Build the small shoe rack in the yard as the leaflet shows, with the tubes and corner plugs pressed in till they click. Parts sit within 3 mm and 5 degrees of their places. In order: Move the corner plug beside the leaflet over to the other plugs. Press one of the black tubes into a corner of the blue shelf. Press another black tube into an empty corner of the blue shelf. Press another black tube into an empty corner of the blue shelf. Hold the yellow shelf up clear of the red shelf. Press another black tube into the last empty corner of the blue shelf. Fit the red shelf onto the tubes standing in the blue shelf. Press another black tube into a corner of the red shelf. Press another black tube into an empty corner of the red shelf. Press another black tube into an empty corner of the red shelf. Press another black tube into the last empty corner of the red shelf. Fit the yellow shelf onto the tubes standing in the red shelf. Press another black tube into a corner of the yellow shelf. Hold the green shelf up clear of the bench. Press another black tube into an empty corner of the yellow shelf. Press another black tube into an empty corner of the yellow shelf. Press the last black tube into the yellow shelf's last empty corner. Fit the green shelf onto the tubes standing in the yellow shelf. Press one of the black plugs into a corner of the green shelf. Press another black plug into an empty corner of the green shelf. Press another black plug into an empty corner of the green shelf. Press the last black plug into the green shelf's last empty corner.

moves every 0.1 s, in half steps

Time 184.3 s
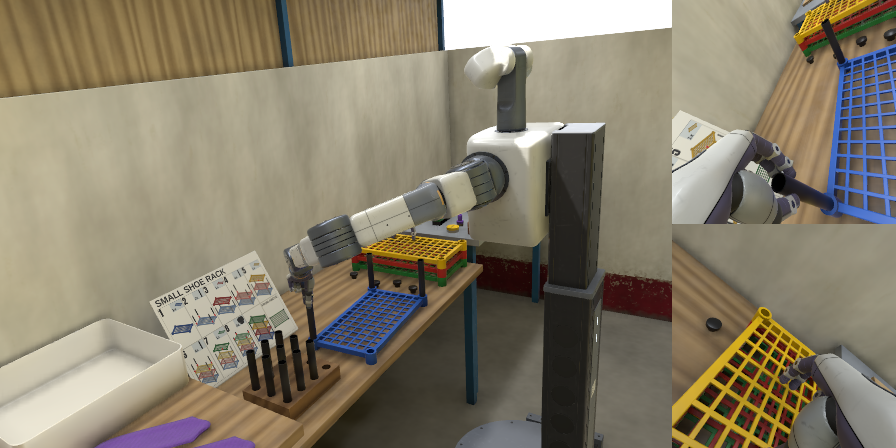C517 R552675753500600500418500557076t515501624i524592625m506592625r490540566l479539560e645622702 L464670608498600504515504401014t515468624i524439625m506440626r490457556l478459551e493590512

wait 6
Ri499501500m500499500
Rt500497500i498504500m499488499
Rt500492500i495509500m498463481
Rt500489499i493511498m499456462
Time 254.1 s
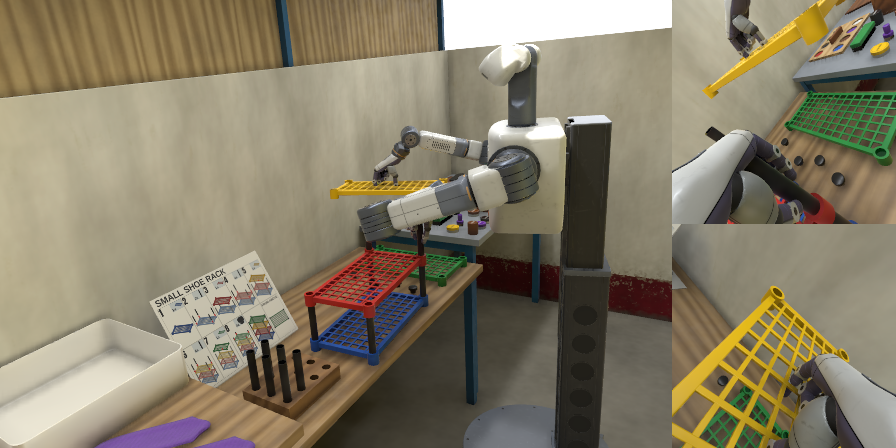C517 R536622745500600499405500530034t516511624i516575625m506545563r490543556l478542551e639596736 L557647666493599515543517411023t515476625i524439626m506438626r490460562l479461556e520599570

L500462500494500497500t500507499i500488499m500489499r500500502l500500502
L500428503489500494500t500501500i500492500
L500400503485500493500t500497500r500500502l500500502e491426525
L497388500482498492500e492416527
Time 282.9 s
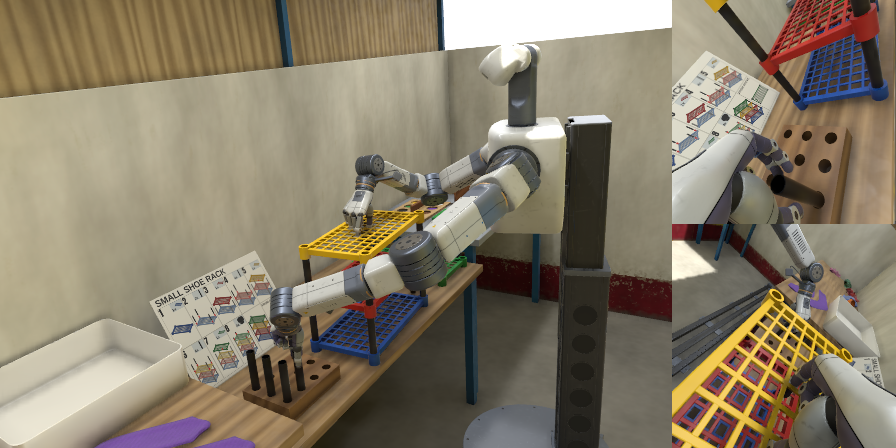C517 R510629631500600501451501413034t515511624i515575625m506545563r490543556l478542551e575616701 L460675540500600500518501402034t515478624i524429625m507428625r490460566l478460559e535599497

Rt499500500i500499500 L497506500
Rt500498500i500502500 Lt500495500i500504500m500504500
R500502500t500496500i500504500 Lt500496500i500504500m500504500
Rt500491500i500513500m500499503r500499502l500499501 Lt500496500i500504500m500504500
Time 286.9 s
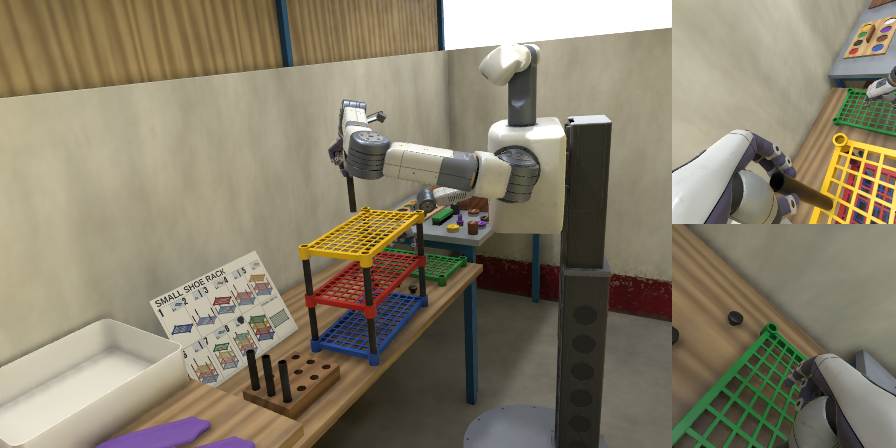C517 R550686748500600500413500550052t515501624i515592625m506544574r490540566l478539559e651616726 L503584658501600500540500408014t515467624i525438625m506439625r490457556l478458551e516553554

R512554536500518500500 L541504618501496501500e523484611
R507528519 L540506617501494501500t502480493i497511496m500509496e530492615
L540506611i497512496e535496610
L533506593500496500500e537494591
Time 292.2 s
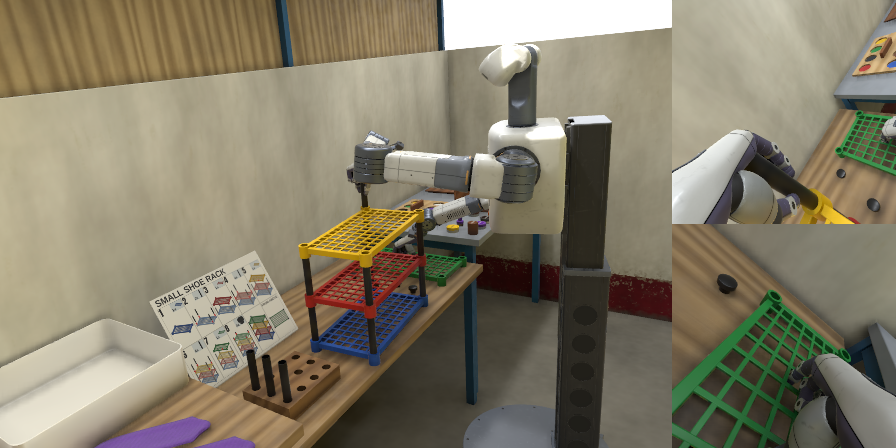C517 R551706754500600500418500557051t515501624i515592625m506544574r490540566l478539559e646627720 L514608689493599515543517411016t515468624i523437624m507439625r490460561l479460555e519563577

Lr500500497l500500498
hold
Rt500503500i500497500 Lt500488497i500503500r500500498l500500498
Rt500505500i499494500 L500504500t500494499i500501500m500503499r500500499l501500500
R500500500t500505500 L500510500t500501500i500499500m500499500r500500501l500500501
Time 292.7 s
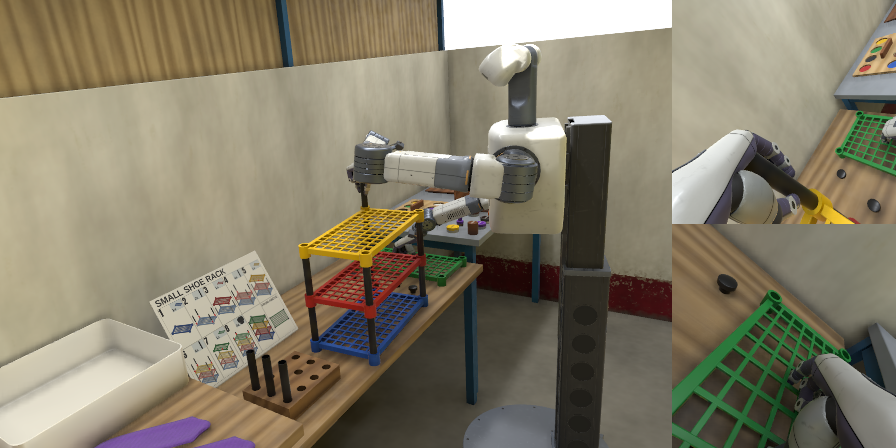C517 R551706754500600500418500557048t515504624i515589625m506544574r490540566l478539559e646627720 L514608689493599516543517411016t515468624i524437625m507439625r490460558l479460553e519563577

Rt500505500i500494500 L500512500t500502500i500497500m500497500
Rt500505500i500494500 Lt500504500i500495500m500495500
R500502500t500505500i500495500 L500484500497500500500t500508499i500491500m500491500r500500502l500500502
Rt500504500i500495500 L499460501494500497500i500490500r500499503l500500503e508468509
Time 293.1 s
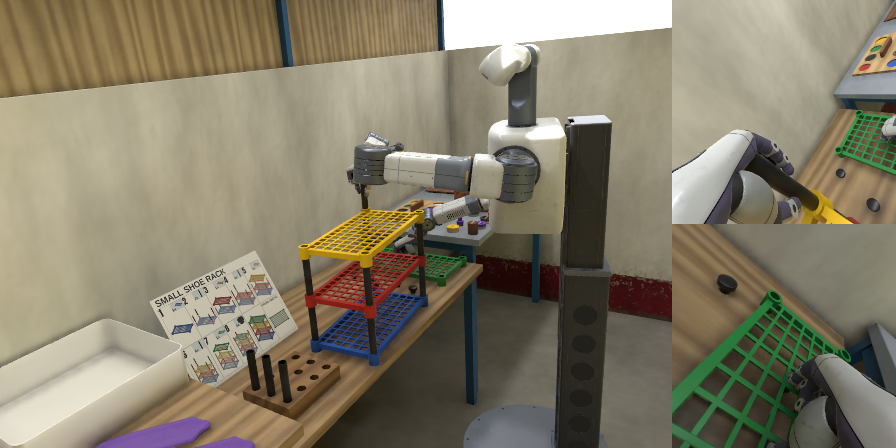C517 R551706754500600500418500557040t515508624i515583625m506544574r490540566l478539559e646627720 L514609689493599515543517411023t515472625i524433625m507435625r490460559l478460554e519563577

Rt500499500i500495500 L498426504490500496500t500505500i500494500r500500504l500500503
Ri500495500 L498400504485500493500i500501500r500500504l500500503
Rt500505500 L499390501482500492500r500500502
Rt501514499i501491499m500500497r500500497l501501498 L496396496483500491500r500500502
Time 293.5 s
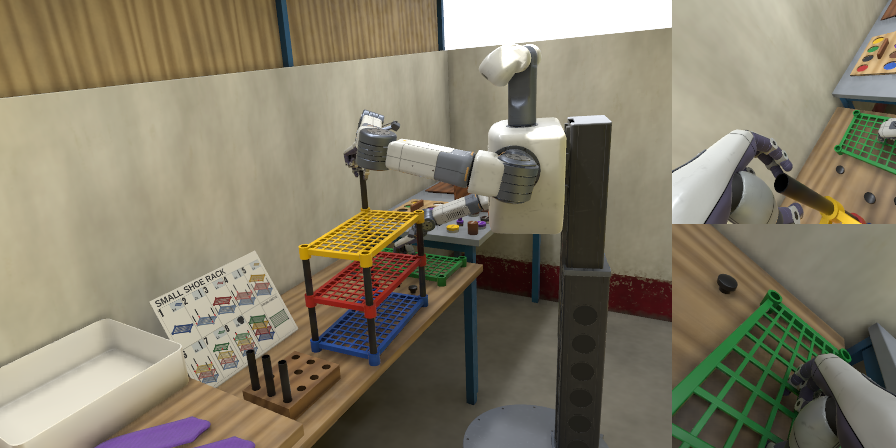C517 R551706754500600500418500557038t515508624i515578625m506544574r490540566l478539559e645627720 L514594690497600508543508410036t515478624i524427625m507428625r490460564l478461558e523553582

R501482499t501521498i501486498 L488430478489496494500i500501501l501500501
R500456500i502485498m500500497r500500497l501501497 L473464454493490496500
R499422499t501519498i502483497m500500497r500500497 L457498425497482500500e477486439
R499400493t501518498m500500497r500500497l500500498 L446516405500478500500l500500501e468496414
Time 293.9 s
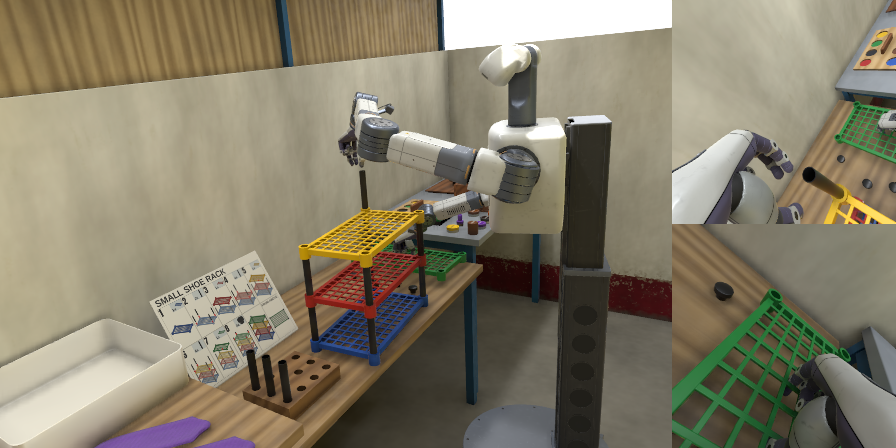C517 R551701755500600500418500557032t515513624i515577625m506544571r490540563l479540556e648624722 L511582684500600500547500412035t515478624i524428626m507428625r490460565l479461559e523548578

R499384487m500500497r500500497l500500498 L440524397500476500500e468504403
R502378482 L439528395499476499500e473510405
R503374477m500500497r500500497l500501498 L440530397499478499500e480508406
R505374476 L440528397500478500500
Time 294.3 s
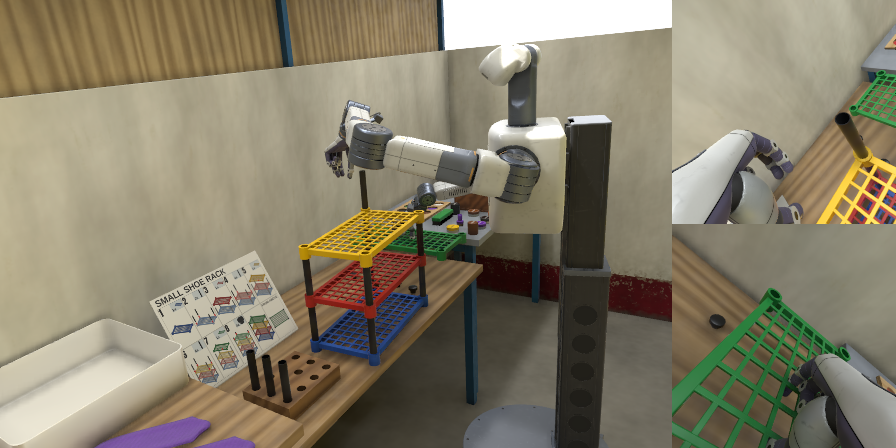C517 R551676751500600500418500557032t515513624i516576625m506544567r490540560l479540554e653612728 L498587662500600501562500421035t515478624i524429626m507428625r490460566l479461560e517549560

R503374475 L440528397500478500500
R502372473m500500497r500501498l500501498 L440528397500476500500
R502372473 L440532397499476499500e498516416
R501374475 L442534398497476500500e502516421
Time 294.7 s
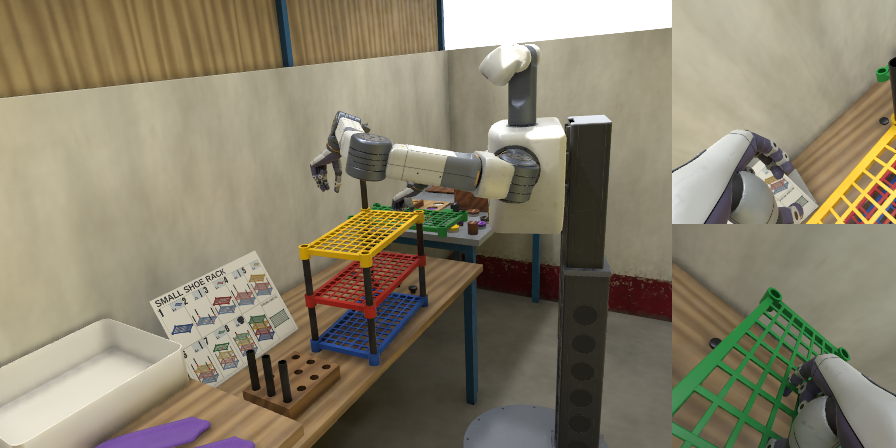C517 R552655747500600501418499557032t515513624i516576624m506544564r490541557l478541552e656596733 L488592645500600501572501430035t515478624i524429626m507428625r490460566l479461560e515553542

R502374476i501485498m500501499r499501499 L440538399499478501500e505518424
R502378476e500456508 L442542401500478500500e507522427
R502394479e498480504 L442544401500478500500e510522430
R503422483 L443546402500476500500
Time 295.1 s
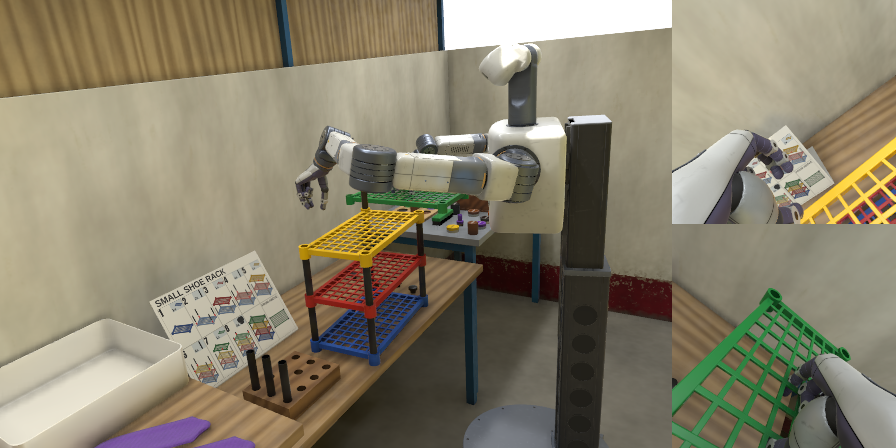C517 R552631742500600500418500557033t515513624i516576625m506545562r490542556l478542551e656586736 L476599625500600501582500442035t515478624i524429626m507428625r490460566l479461560e517557528

R503452492 L444548404500476500500
L446552405500476500500
R500494500 L446556405500476500500
L446558408499476501500e515524455
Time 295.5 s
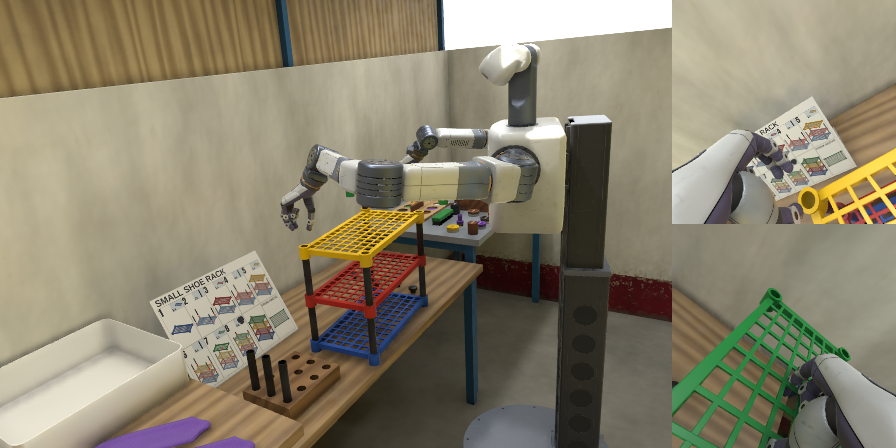C517 R553623740500600500418500557033t515513624i516576625m506545562r490542556l478542551e655584736 L464610604500600501591500458035t515478624i524429626m507428625r490460566l479461560e519563516

L446562408497476500500e514524462
R500500500 L447562410500478500500e514524465
L447566410500478500500e512528469
L448568411500478500500e513528471
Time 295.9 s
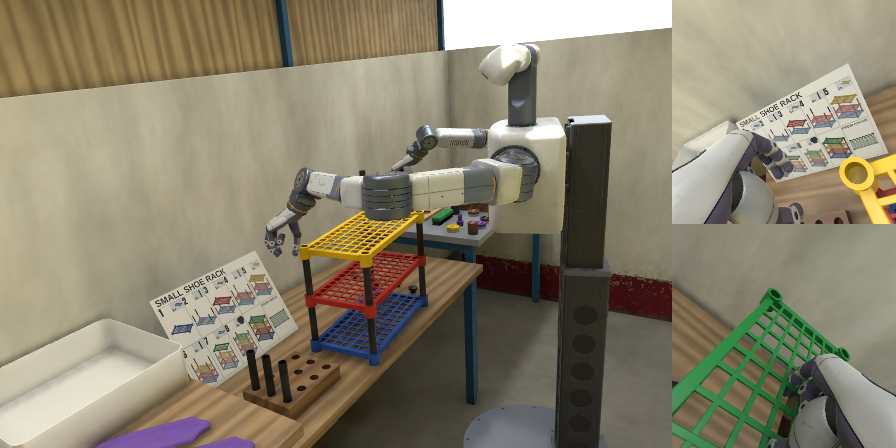C517 R553623740500600500418500557033t515513624i516576625m506545562r490542556l478542551e655584736 L454623586500600501596500472035t515478624i524429626m507428625r490460566l479461560e522568509

L450568412500476500500e509526480
L450568412500476500500
Rt503518498r500501499 L448568411499476501500
L450566412499478501500
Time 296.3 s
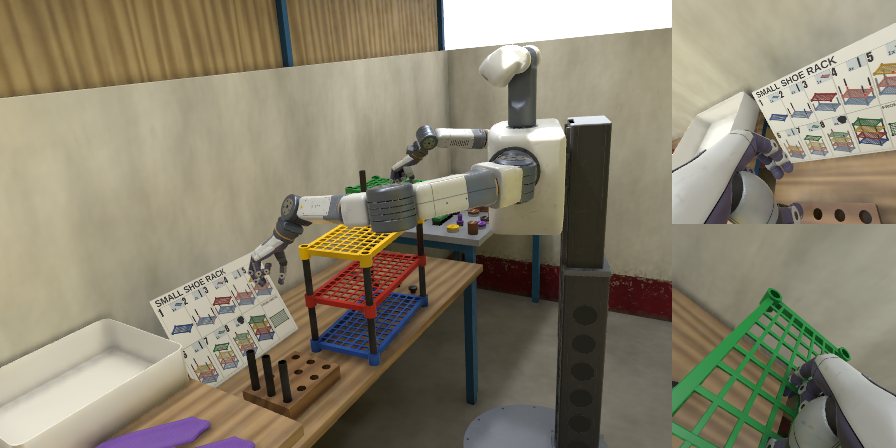C517 R553623740500600500418500557033t515513624i516576625m506545562r490542556l478542551e655584736 L444636569500600500599500488035t515478624i524429626m507428625r490460566l479461560e524573505

L448568411500476500500
L448568411500476500500
L453574418500476500500e497526511
L457584425499476501500
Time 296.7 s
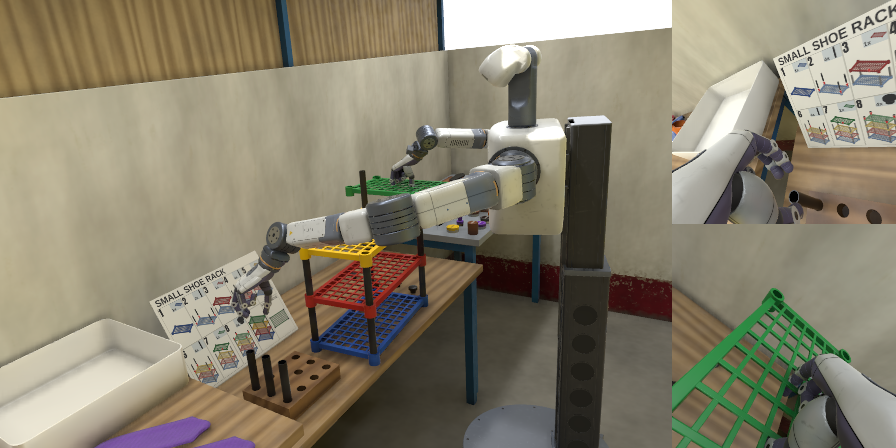C517 R553623740500600500418500557033t517513624i516576625m506545562r490543556l478542551e655584736 L434649552501600500600499504035t515478624i524429626m507428625r490460566l479461560e524579506

L469590447500478503500
Rt500518498 L481592468499480501500
L492580488500486500500
L497566497500492500500
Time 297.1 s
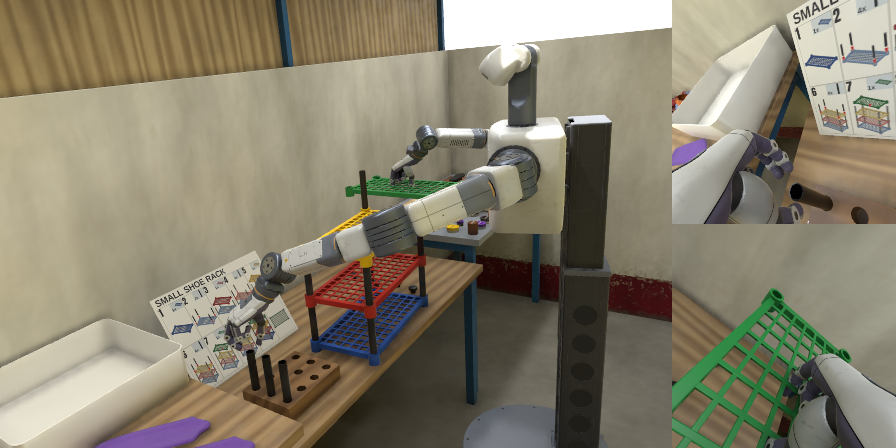C517 R553623740500600500418500557033t516513624i516576625m506545562r490543556l478542551e655584736 L429667545501600500599499517035t515478624i524429626m507428625r490460566l479461560e522588512

L500550500
L501542499
L500528500
L500514500
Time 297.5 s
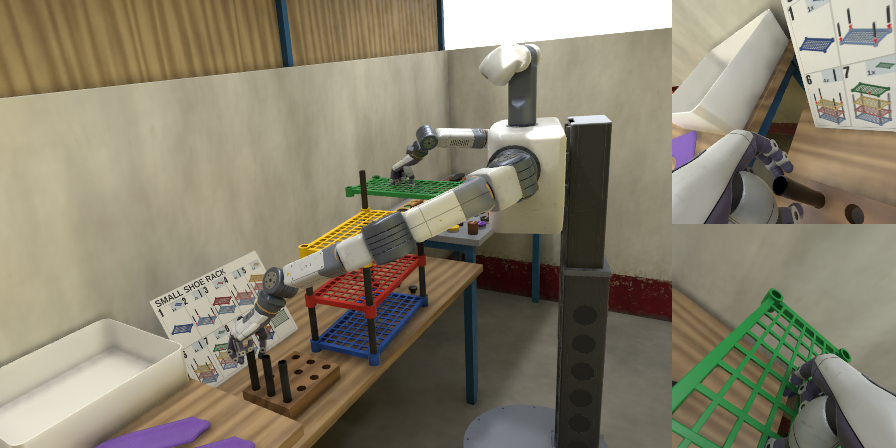C517 R553623740500600500418500557033t516513624i516576625m506545562r490543556l478542551e655584736 L429675544500600500598499518035t515478624i524429626m507428625r490460566l479461560e522592515

hold
hold
hold
hold
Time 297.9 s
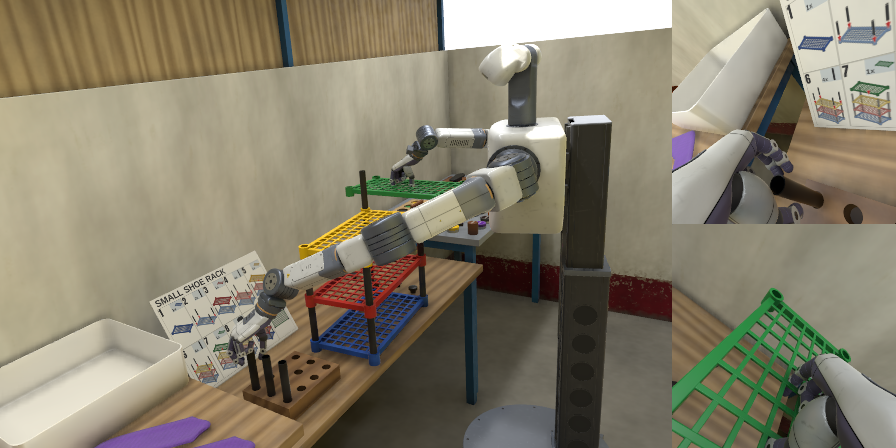C517 R553623740500600500418500557033t516513624i516576625m506545562r490543556l478542551e655584736 L429676545500600500598500518035t515478624i524429626m507428625r490460566l479461560e522593515

hold
R501498499
R503496497
hold
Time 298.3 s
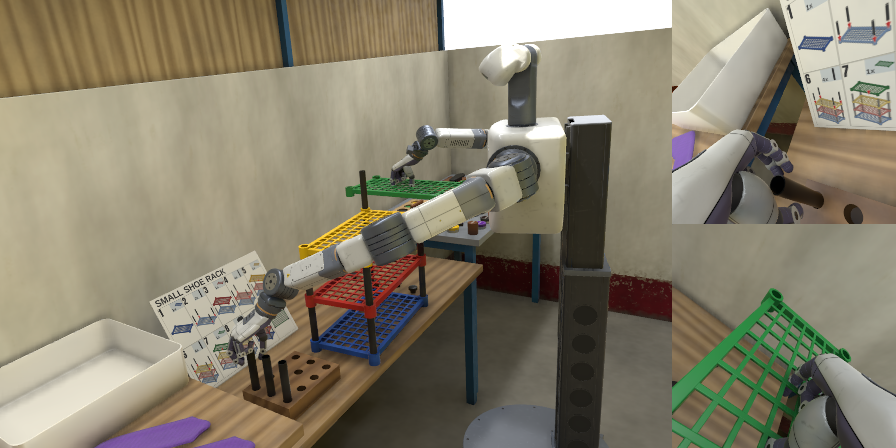C517 R553622740500600500418500557033t516513624i516576625m506545562r490543556l478542551e656585736 L429676545500600500598500518035t515478624i524429626m507428625r490460566l479461560e522593515

hold
R501498499
hold
Lt500496500i500505500m500503500
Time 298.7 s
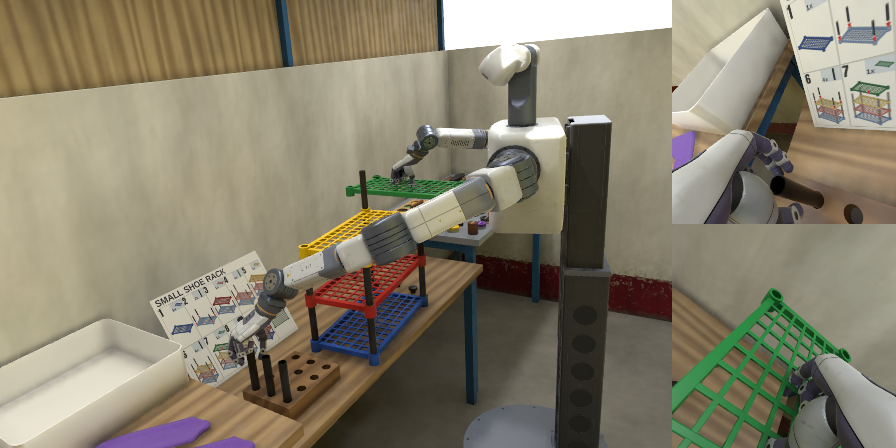C517 R553622740500600500418500557033t516513624i516576625m506545562r490543556l478542551e656585736 L429676545500600500598500518035t515478624i524429626m507428625r490460566l479461560e522593515

L501502499t500495500i500506500m500505500
L500506497t500495500i500507500
Lt500495500i500507500m500505500
Lt500496500i500507500m500505500
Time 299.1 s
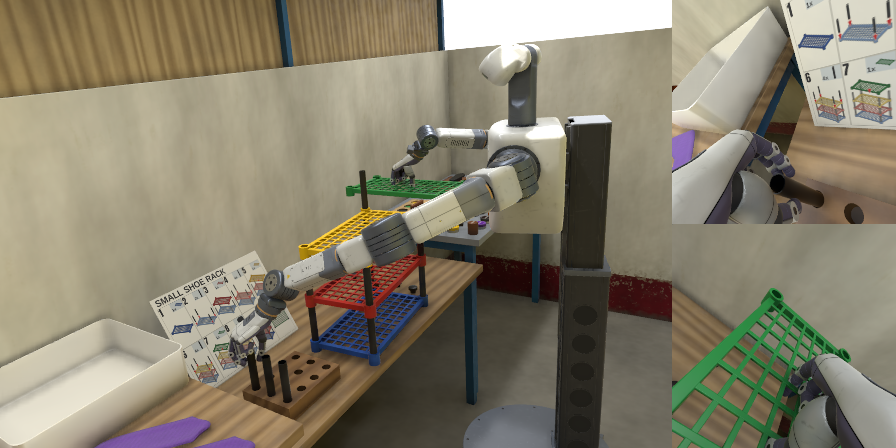C517 R553622740500600500418500557033t516513624i516576625m506545562r490543556l478542551e656585736 L429676544500600500598500518023t515473624i524436626m507433625r490460566l479461560e522593515

Lt500496500i500507499m500505500
Lt500501500i500502499m500505500
Lm500505500
L500498500m500505500
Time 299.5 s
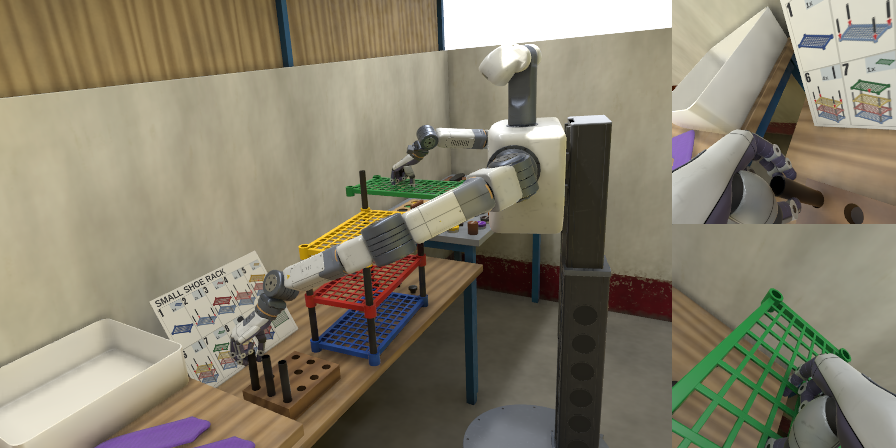C517 R553622740500600500418500557033t516513624i516576625m506545562r490543556l478542551e656585736 L429676544500600500598500518018t515473625i524440625m507440625r490460566l479461560e522593515

L500480500m500503500e497484494
Rt499518498 L500454500t501490498i499503499m499502499l500500499e499470484
L504424502t501484496i499506498m499504497r500500497l500500497e504456472
L508404506500502500500t501487497i499505499m499503498l501500497e508450465
